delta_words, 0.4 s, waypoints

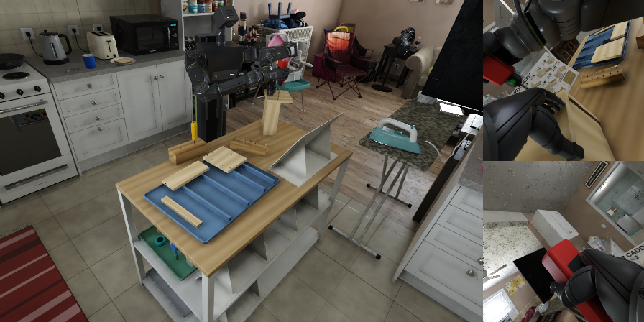R 281 439 1552, 70 -7 71, 68 -27 -69, 0, tips 21 30 101, 15 49 97, 5 36 89, -9 38 96, -24 49 92. L 193 602 1608, 2 100 -6, -29 6 96, 70, tips 13 2 104, 18 -80 105, 3 -81 105, -11 -81 102, -24 -82 89. Base. Camera 1646, 4 57 82, 100 -7 0

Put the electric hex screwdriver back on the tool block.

R right 1 up 14 near 1 tipaway 0 close 1t495524491i502485493m503493492r500494496l503495498 L right 1 down 13 away 1 tipaway 3 cw 1 tipleft 1 close 1t501501501i499500499m500501504r500499500l500500500 B500500500
